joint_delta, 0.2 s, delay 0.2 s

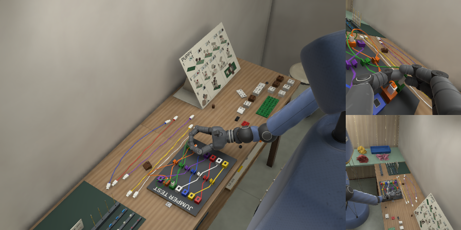R joints 45 64 -104 98 35 7 130, 726 -311 64, 75 61 -23, 65 -66 37, 0, tips 0 -11 159, 15 0 156, -15 14 161. Torso joints 845. Base. Camera -80 654 1445, 49 -52 -69, -73 -68 -1

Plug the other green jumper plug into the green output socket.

R498496501494501501501500t500519486i500494495m500479489 B500500500
